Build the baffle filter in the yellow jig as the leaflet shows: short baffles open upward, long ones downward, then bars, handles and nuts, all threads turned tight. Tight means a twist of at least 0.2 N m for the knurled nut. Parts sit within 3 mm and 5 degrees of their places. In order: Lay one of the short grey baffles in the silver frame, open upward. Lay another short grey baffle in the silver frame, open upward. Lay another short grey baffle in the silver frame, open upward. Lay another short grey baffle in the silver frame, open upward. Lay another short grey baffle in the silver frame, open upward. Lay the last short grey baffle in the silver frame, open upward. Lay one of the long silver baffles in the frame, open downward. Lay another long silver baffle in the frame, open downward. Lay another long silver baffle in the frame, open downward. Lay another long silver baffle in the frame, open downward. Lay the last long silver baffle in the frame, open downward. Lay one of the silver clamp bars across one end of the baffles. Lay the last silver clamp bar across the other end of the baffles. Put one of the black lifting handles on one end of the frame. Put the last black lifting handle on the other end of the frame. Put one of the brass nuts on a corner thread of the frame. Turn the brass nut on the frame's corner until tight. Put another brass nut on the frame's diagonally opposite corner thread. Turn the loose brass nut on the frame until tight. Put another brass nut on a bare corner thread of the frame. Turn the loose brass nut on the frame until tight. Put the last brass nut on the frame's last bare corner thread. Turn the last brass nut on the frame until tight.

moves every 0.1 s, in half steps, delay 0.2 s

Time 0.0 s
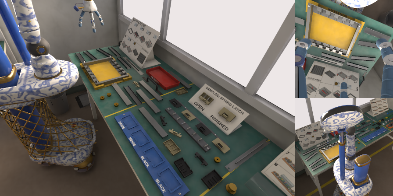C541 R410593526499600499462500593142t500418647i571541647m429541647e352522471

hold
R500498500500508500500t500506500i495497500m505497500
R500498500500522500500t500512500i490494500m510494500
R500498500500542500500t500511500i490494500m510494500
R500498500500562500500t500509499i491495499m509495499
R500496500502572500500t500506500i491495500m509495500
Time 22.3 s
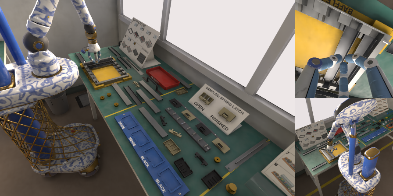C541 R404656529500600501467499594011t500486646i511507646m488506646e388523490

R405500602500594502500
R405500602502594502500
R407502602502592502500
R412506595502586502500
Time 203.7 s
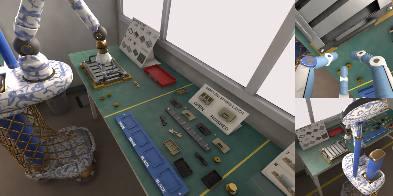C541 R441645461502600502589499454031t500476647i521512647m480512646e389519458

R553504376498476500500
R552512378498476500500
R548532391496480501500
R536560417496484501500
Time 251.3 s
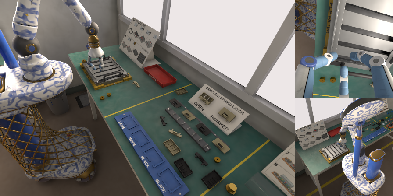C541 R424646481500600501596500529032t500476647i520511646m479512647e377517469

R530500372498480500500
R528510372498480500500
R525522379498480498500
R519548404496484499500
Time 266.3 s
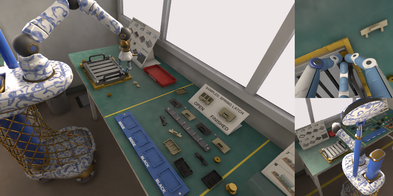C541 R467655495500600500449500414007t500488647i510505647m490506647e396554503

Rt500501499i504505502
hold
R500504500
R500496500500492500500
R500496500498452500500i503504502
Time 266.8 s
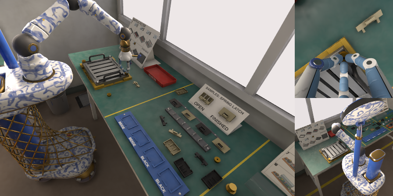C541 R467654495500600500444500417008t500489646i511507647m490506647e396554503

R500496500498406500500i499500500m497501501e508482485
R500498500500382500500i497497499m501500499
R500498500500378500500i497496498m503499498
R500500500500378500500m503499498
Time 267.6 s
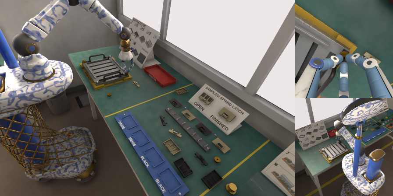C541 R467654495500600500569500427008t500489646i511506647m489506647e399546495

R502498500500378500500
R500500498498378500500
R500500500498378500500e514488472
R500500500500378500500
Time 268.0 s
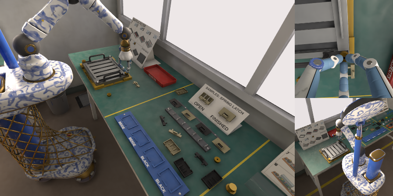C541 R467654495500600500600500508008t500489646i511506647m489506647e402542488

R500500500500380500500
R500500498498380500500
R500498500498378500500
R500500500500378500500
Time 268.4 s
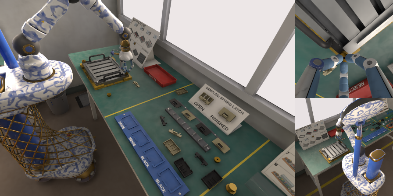C541 R467654495500600500547500588008t500489646i511506647m489506647e406539479

R500500500500378500500e513498470
R500500500498378500500
R500498500498378500500
R500498500500378500500
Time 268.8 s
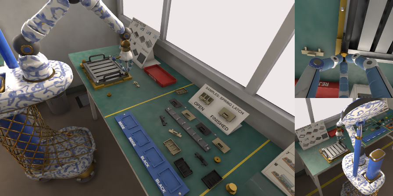C541 R467654495500600500461500592008t500489646i511506647m489506647e409539472

R500500500500386500500
R500508500500428500500
R500514500500482500500
R500512500500546500500
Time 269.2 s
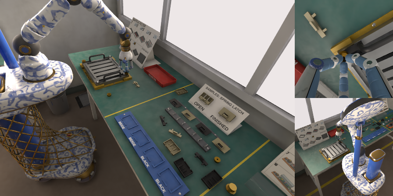C541 R467654495500600500410500543008t500489646i511506647m489506647e412539467

R500510500502596500500i499500500
R500510500502620500500t500499501
R500510500500624500500e484504543
R500510500500626502500i499501501e485508545
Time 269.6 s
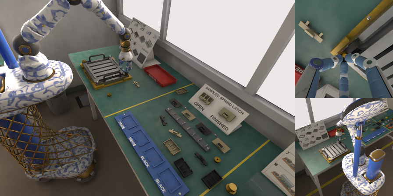C541 R467655495500600501433500575007t500489646i510505646m490506646e412539468

R500510500500626502500e486510543
R500510498500626502500e486510541
R500510498500626500500t500498501m500499501
R500510498500626500500i499502501
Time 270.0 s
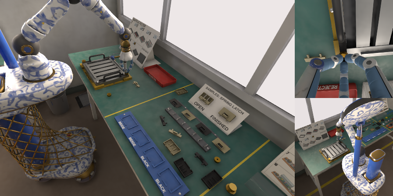C541 R467655495500600500527500596006t500490646i510505646m490506646e407540478

R500510498500624500500
R500510500500624502500
R498510498500626502500t500498501
R498510498500626500500t500498501
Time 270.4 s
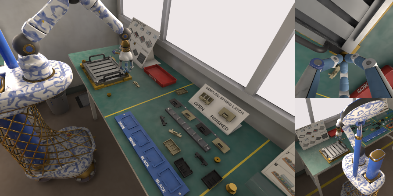C541 R467655495500600500592500540006t500489646i510505647m490506647e404542485

R498510500500626500500m499498500e484522541
R498510500500626500500m499498500e484526543
R498510500502626500500t500498501i500503500e486526539
R498510500502624500500e488528536
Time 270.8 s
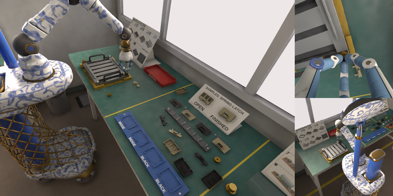C541 R467655495500600500593500463006t500489647i510505647m491506647e402544490

R498510500500624502500
R498510500500626502500t500497501
R500510502500626500500m498499501
R500510500500626500500
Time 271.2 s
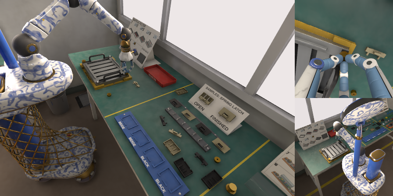C541 R467655495500600500519500402006t500489646i510506646m491505646e398550499

R500510502500616500500m497499501
R500510502500576500500
Ri501502501e494516515
Rm497500501
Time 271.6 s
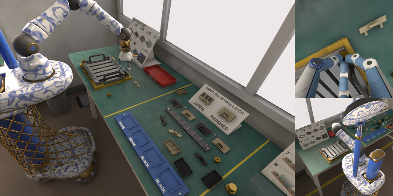C541 R467655495500600500450500413006t500489646i509506646m491505646e396553503

Rt500497502
R500508500m496500502
R500502500i501501502
R500496500500494500500m496501502
R500496502498454500500
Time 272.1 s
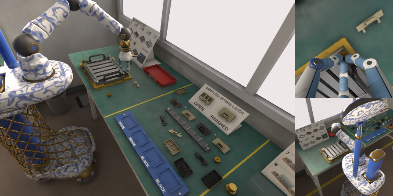C541 R467655495500600500445500416006t500489646i509506646m491505646e396555504

R500498502498408500500t500499500i501500500m499501500
R502498500500384500500t500502499i500499499m502501499
R502498500500378500500
R500498500500378500500t500502499m502500499e510476472
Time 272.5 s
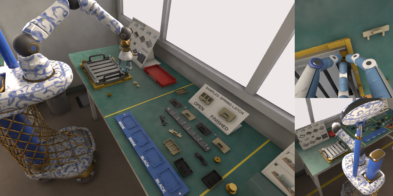C541 R467654495500600500486500401010t500486648i510507648m488506648e396552502

R500498500500378500500
R500500500500378500500
R500500500500378500500
R500500500500378500500
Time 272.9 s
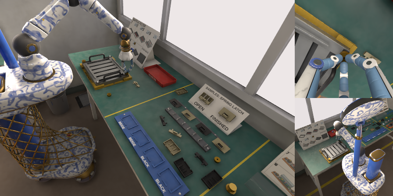C541 R467654495500600500576500435007t500488647i510506647m490506646e400546494

R500498500500378500500e513484470
R500498500500378500500
R500500500498378500500
R500500500498378500500
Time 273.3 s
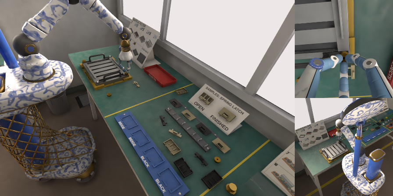C541 R467654495500600500598500519007t500488647i510506647m490506646e403542487

R500500500500378500500
R500500500500380500500
R500498500500380500500e513494470
R500498500500378500500
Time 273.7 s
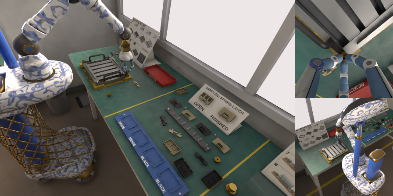C541 R467654495500600500556500583007t500488647i510506647m490506646e405540481

R500500500498378500500
R502500498498378498500
R500500500500378500500
R498500500500378500500
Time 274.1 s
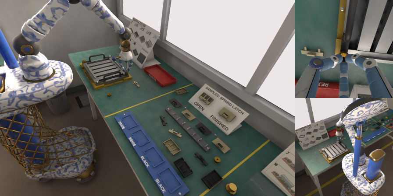C541 R467654495500600500461500592007t500488647i510506647m490506646e409539473

R500500500500386500500
R500508500500428500500
R500514500500482500500
R500512500500546500500e495504521
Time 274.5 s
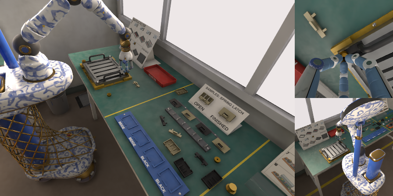C541 R467655495500600500409500540007t500488647i510506647m490506646e413539466

R500512500500594500500e488504536
R500510500500620500500e486504539
R500510500500626500500m499500501e486506539
R500510500502626502500e486508541
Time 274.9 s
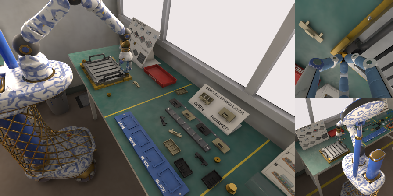C541 R467655495500600500442500581007t500488647i510505646m491506646e410539471

R500510500502626502500e486510541
R500510498500626502500t500502500i501502502e488510538
R500510498500626500500
R500510500500624500500t500502499i501502502m499499502
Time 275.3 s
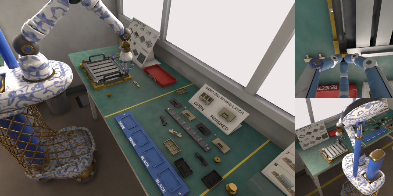C541 R467655495500600501527499596007t500488647i509505646m491506646e407540479

R500510500500624502500
R500512500500626502500i502502502
R498512500500626502500i502503502
R498512500500626500500m498499502
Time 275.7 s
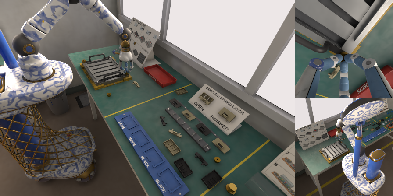C541 R467655495500600501587500550006t500488647i509505647m491506647e405541484

R498512500500626500500m497499501e484526543
R498512500500626502500i502504501e484528543
R498512500502624502500t500502499e488528538
R500512500502624500500m496498501
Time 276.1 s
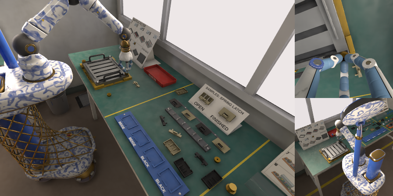C541 R467655495500600500588500453006t500488647i510505647m491506647e401546493

R500512500500626500500
R500512500500626502500
R500512500500626502500
R498512500500626500500m495498502
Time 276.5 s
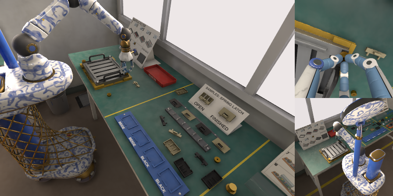C541 R467655495500600500530500405006t500489646i510505646m491506646e398549498

R498512500500618500500e487534532
R498512500500576500500i502504502
hold
Rm494498502
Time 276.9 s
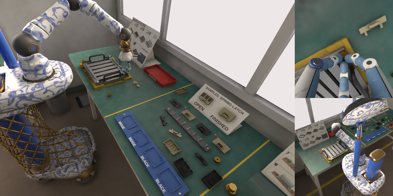C541 R467655495500600500447500415006t500488646i510505646m491506646e396555505

Rt500503499
R500510500
R500504500
R498496500500494500500i503504503
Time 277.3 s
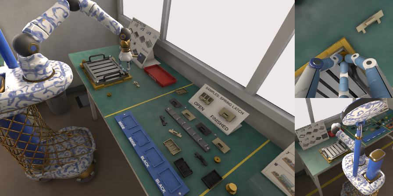C541 R467655495500600500445500416006t500488647i509506646m491506646e396555505

R498496500500454500500m494499502
R500496500500408500500t500501500m497501502
R502498500498384500500t500498501m503502500
R502500500498378500500i500499500m504502499e510478476
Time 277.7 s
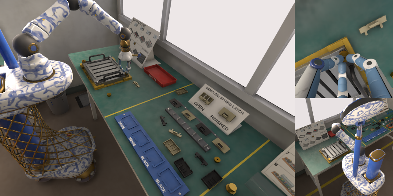C541 R467654495500600500476500403010t500491646i511509648m485504648e396552502

R500498502500378500500i499497498m504501498
R500498500500378500500
R500498500500378500500i498496497
R500500500500378500500i499498499
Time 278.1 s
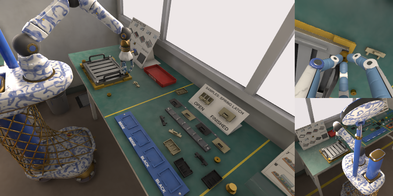C541 R467654495500600500560500420008t500489647i511507647m490506647e399547496

R500500500500378500500e514484472
R500500500500378500500
R500500500498378500500
R502498500498378500500
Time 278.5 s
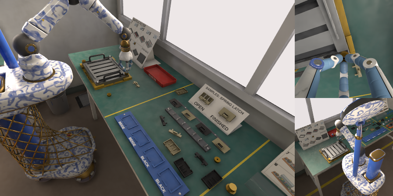C541 R467654495500600500599500486007t500489647i510505646m490506646e401544491

R500500500500378500500
R500500500500378500500
R500500500500380500500
R500498500498380500500e513494470
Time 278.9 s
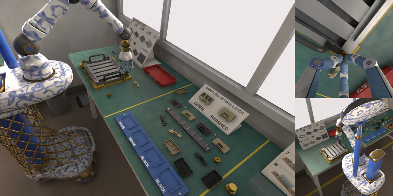C541 R467655495500600500565500576007t500489647i510505646m490506646e405540482

R500498500498378500500i500501500
R500500500500378500500
R500500498500378500500
R500500498500378500500
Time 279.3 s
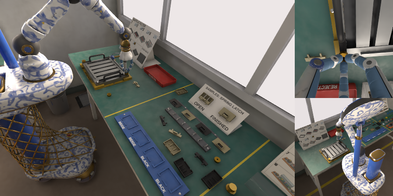C541 R467654495500600500482500598007t500489647i510506646m490506646e408539475

R500500500500378500500e512500472
R500500500500386500500
R500508500500428498500
R500514500500482498500
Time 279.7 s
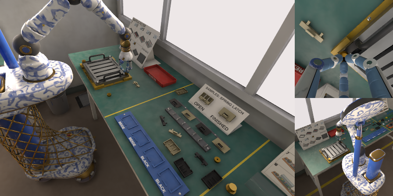C541 R467654495500600500413500549007t500489647i510506646m490506646e411539468

R498512500500546500500
R498510500500594502500
R498510500500620502500i500500501
R498510500502626502500
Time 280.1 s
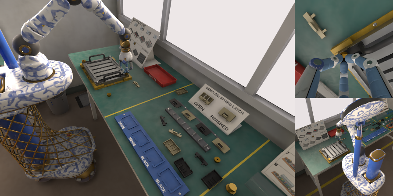C541 R467655495500600500425500567007t500489646i510506646m490506646e411539470

R498510500502626502500
R500512500500626502500
R500512500500626502500
R500512500500624500500e485514545
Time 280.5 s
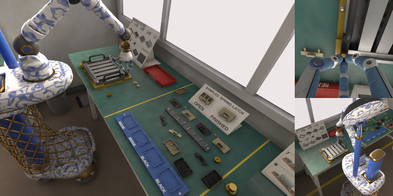C541 R467655495500600500494500600006t500489646i510505646m490506646e409539475

R500512500500624500500t500499501e485514545
R500512502502626500500e486516541
R500512500502626500500e486518539
R500512500500626500500t500498501i500501501
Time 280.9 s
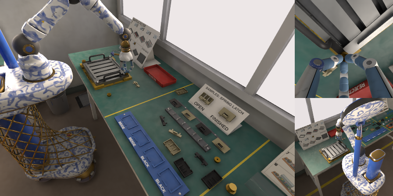C541 R467655495500600500581500559006t500489646i510505646m490506646e405542485

R500512500500626500500m500500501
R500512500500626500500
R500512500500624500500
R500512500500624500500m499500501
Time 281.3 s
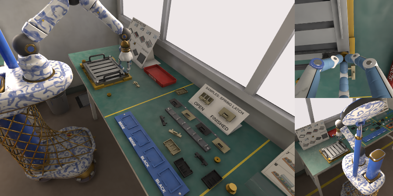C541 R467655495500600500599500485006t500489646i510505646m491506646e402544490

R498512500502626500500t500498501e486528539
R498512500502626500500
R498512500500626500500t500498501i499503501
R500512500500624502500m498501501
